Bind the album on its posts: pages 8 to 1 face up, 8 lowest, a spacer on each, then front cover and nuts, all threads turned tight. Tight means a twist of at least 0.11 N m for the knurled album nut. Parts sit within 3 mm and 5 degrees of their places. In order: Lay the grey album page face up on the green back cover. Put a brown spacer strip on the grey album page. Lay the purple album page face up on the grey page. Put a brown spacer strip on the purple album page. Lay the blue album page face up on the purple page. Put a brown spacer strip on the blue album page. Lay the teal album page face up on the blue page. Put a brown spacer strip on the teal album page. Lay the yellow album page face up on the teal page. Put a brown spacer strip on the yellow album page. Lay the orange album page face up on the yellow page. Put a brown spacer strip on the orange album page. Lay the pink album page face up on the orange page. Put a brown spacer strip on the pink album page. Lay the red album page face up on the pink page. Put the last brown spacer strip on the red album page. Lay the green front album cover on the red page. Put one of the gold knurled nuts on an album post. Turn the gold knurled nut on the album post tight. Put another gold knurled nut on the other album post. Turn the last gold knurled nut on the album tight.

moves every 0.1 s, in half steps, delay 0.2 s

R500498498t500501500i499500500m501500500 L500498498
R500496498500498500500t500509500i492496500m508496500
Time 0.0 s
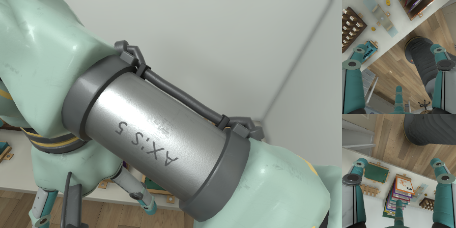C545 R478574280500600500403500524142t500418647i570541647m430541647e533537243 L406566312500600500597500476142t500582647i571459647m429459647e344524283

R500494498500496500500t500512500i490494500m510494500
Rt500511500i491494500m509494500
Rt500507499i491495499m509495499
Rt500506500i491495500m509495500
Rt500505500i491495500m509495500
Rt500506500i490494500m510494500
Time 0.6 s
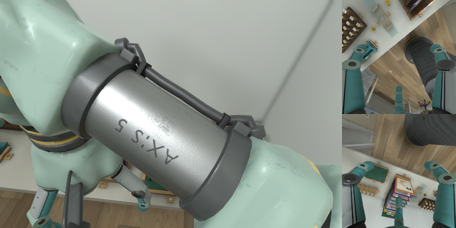C545 R478574280500600499402500522113t500434647i555532647m445532647e533537242 L406566312500600500597500476142t500582647i571459647m429459647e344524283

Rt500507500i490494500m510494500
Rt500508500i490494500m510494500
Rt500508500i490494500m510494500
Rt500508500i490494500m510494500
R498496494t500508500i490494500m510494500
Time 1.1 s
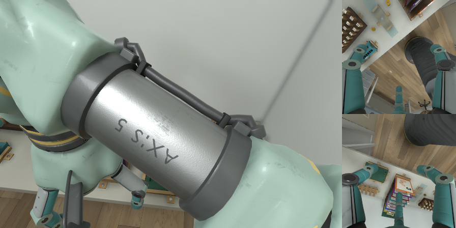C545 R478574280500600499402500522083t500445647i540523647m460523647e533536242 L406566312500600500597500476142t500582647i571459647m429459647e344524283

Rt500509500i489494500m511494500
Rt500512500i489494500m511494500
R500496496t500512500i489494500m511494500
Rt500512500i489493500m511493500
Rt500512500i490494500m510494500
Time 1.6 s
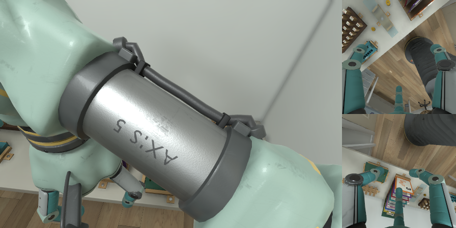C545 R478573280500600499402500522052t500459647i526515647m474515647e533536242 L406566312500600500597500476142t500582647i571459647m429459647e344524283

Rt500513500i495497500m505497500
Rt500513499i496498499m504498499
Rt500505500i497498499m503498499
Rt500507497i487492494m513492494
Rt500504500i499500500m501500500
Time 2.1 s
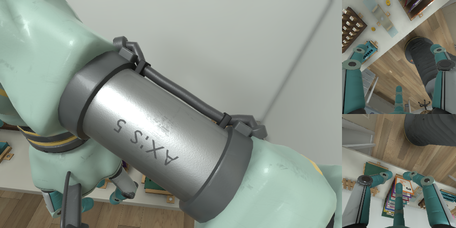C545 R478573280500600499402500522023t500479646i516509647m484509647e533536242 L406566312500600500597500476142t500582647i571459647m429459647e344524283

Rt500507498i493496497m507496497 B501500501
Rt500500501i505503502m495503502 B504499508
Rt500500501 B509497521
Ri505503502 B516495536
L500500502 B522494549
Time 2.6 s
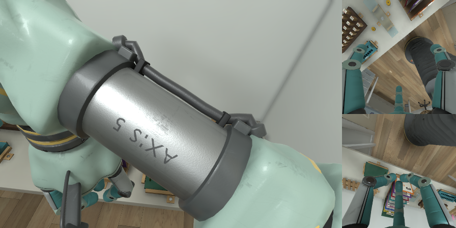C545 R477573281500600500402500521011t500484645i510506645m490506645e532536247 L405566312500600500597500478142t500582647i571459647m429459647e342524283

B528493560
B531492569
B534491576
B535491579
B536491579
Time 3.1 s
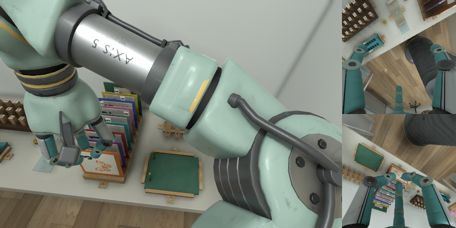C545 R463574304500600499400500501016t500484646i514508646m486508646e522536283 L386566320500600500600500498142t500582647i571459647m429459647e329524277

B534491575
B531492569
B527493561
B523494550
B517495537
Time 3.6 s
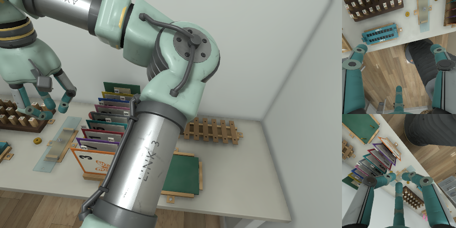C545 R435573329500600499404500472016t500484646i514508646m486508646e501536322 L356566323500600500597500526142t500582647i571459647m429459647e315524267

B510497522
hold
hold
hold
hold
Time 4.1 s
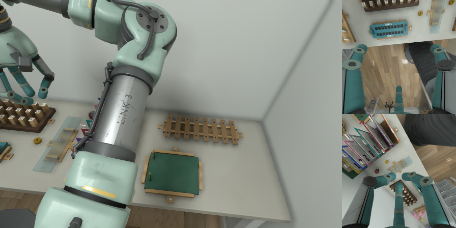C545 R426573334500600499406500465016t500484646i514508646m486508646e493536332 L349566321500600500594500533142t500582647i571459647m429459647e312524263

hold
R506504506500492500500
R516506509500484500500 L500498498
R531512515500472500500
R541518520500462500500
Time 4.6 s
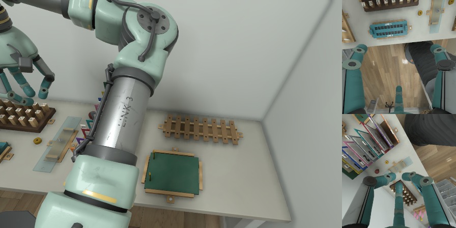C545 R427574334500600499407500464016t500484646i514508646m486508646e494537332 L349566322500600500594500533142t500582647i571459647m429459647e312524264

R547522524500454500500
R551524528500450500500
R551524528500450500500
R551524528502450500500
R549524528502450500500
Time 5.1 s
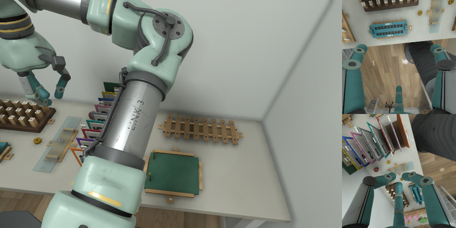C545 R435578339500600499420500440016t500484646i514508646m486508646e503538330 L349566321500600500594500533142t500582647i571459647m429459647e312524264

R549524528502450500500
R549524530500450500500
R549526530500450500500
R549526530500450500500
R549524528500450500500
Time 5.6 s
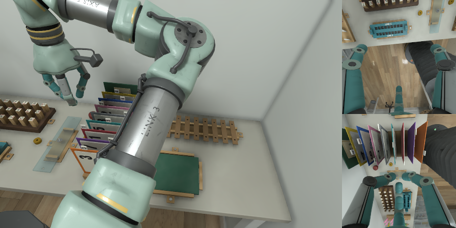C545 R445583345500600500447500415016t500484646i514508646m486508646e512541328 L349566321500600500594500533142t500582647i571459647m429459647e312524264

R551524528502452500500
R551524528502452500500
R549530528502452500500
R543536524500456500500
R531546517500468500500
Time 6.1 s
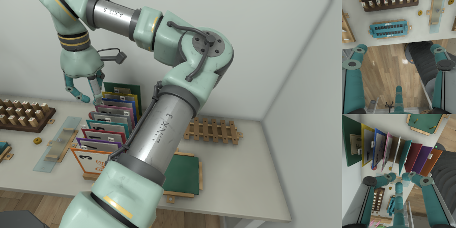C545 R454588350500600500474500403016t500484646i514508646m486508646e519543325 L349566321500600500594500533142t500582647i571459647m429459647e312524264

R516550509
R506546502
R502534498
hold
R500508496
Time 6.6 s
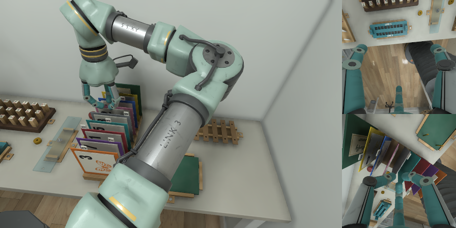C545 R459597354500600500491500400016t500484646i514508646m486508646e523548324 L349566322500600500594500533142t500582647i571459647m429459647e312524264

hold
hold
hold
hold
hold
R498506496
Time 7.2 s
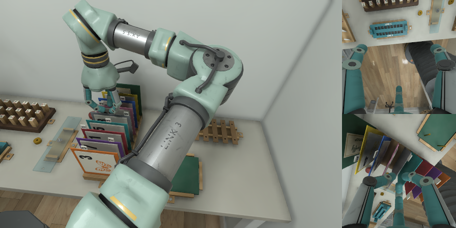C545 R459599353500600500491500400016t500484646i514508646m486508646e523549324 L349566322500600500594500533142t500582647i571459647m429459647e312524264

R498514494500498498500
R498528494
R498536496
R498540496
R498540496
R500534496
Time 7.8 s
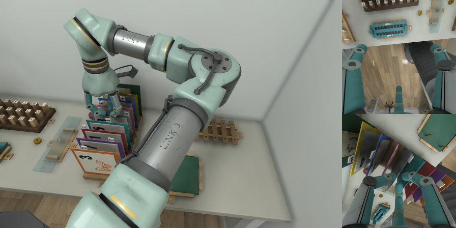C545 R459605353501600500492500400016t500484646i514508646m486508646e523552325 L349566322500600500594500533142t500582647i571459647m429459647e312524264

R500524498
R500514498
hold
hold
hold
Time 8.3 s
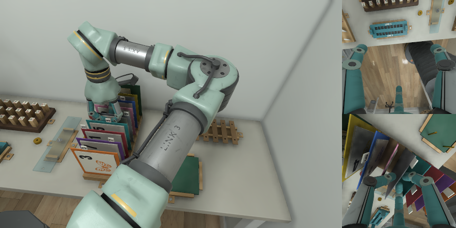C545 R459610353501600500492500400016t500484646i514508646m486508646e523555325 L349566322500600500594500533142t500582647i571459647m429459647e312524264

hold
Rt500505500i496498500m503498500
hold
Rt500505500i496498500m503498500
Rt500501500i496497500m504498500
Rt500499500i496497500m499500500
Ri495497500
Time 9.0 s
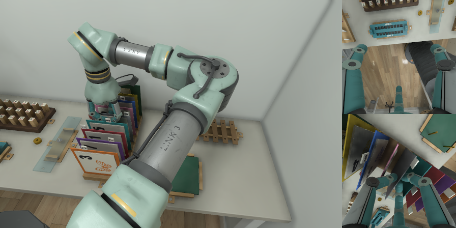C545 R459610353501600500492500400010t500488647i511507647m488507646e523555325 L349566321500600500594500533142t500582647i571459647m429459647e312524264

Ri495496500
Rt500506497i493496496m506497497
Rt500517491i481488485m520489488
Rt500526483i471482472m530483476
R500488496t500528481i470481469m530483473
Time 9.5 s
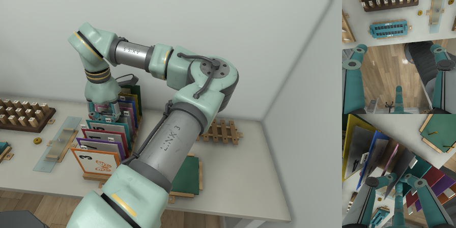C545 R459610353501600500492500400004t500487646i505505647m491505645e523555325 L349566322500600500594500533142t500582647i571459647m429459647e312524264

R500472496t500527482i471481470
R502446496i471481471m528483475
R506420498500500502500t500526483
R530412495500500508500
R570424493503500520500
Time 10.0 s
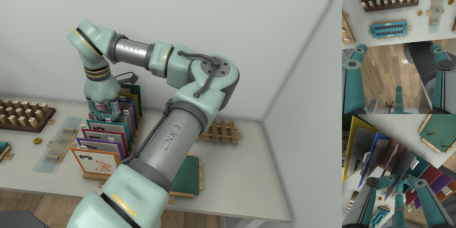C545 R459604353500600500492500400000t500490645i504504645m494504644e523552325 L349566322500600500594500533142t500582647i571459647m429459647e312524264

R610444489503500528500
R636464486504500536500
R648474486502500538500
R650480485502500540500
R650480487504500540500
